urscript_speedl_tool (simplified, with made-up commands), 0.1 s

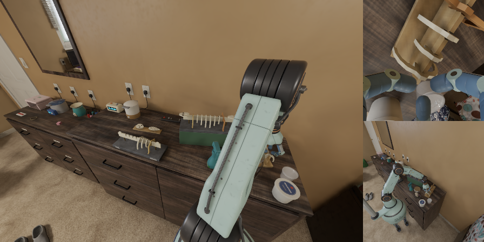R 463 546 479, 27 96 -3, 96 -27 -7, 20, tips 0 -18 133, 16 9 132, -16 9 133. Base. Head -64 36. Camera 1580, 0 59 81, 100 0 0

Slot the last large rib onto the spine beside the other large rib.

speedl(in_tool([0.005, -0.010, 0.032, 0.00, 0.00, 0.00]), a=5)
rq_move(220)
set_thumb([0.000, 0.000, 0.000])
set_index([0.000, 0.000, 0.000])
set_middle([0.000, 0.000, 0.000])
set_base([0.000, 0.000, 0.00])
set_head([0.00, 0.00])
